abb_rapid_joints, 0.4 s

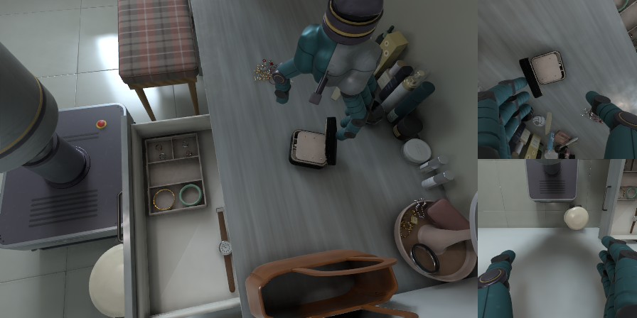R joints -36 29 -7 109 -17 54 -49, 550 55 1092, 0 0 -100, 0 100 0, 202, tips 0 -119 232, 37 116 235, 0 116 235, -37 116 235. L joints 68 28 -8 91 -1 37 -21, 227 910 887, 3 8 -100, -61 -79 -8, 138, tips 0 85 232, 37 -83 235, 0 -82 235, -37 -82 235. Torso joints 105. Camera 551 634 1434, -37 11 -92, 18 98 5
T_ROB_R: MoveAbsJ [-35.9,29.3,-7.3,108.8,-17.3,53.5,-49.0], vmax, fine, tool0;
T_ROB_R: g_MoveTo 201.7;
T_ROB_R: Set_thumb [0.0,-119.0,232.1];
T_ROB_R: Set_index [36.8,116.3,234.7];
T_ROB_R: Set_middle [0.0,116.3,234.7];
T_ROB_R: Set_ring [-36.8,116.3,234.7];
T_ROB_L: MoveAbsJ [67.8,28.4,-8.5,90.9,-1.4,36.8,-21.2], vmax, fine, tool0;
T_ROB_L: g_MoveTo 138.4;
T_ROB_L: Set_thumb [0.0,84.8,232.3];
T_ROB_L: Set_index [36.8,-82.5,234.6];
T_ROB_L: Set_middle [0.0,-81.9,234.8];
T_ROB_L: Set_ring [-36.8,-81.9,234.8];
Set_torso [104.6];

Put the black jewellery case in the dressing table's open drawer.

T_ROB_R: MoveAbsJ [-36.0,29.3,-7.2,108.7,-17.3,53.4,-48.9], vmax, fine, tool0;
T_ROB_L: MoveAbsJ [63.4,32.0,-11.4,87.6,-0.1,40.2,-10.6], vmax, fine, tool0;
T_ROB_L: g_MoveTo 139.0;
T_ROB_L: Set_thumb [0.0,85.2,232.3];
T_ROB_L: Set_index [36.9,-81.9,234.7];
T_ROB_L: Set_middle [0.0,-81.9,234.7];
T_ROB_L: Set_ring [-36.9,-81.9,234.7];
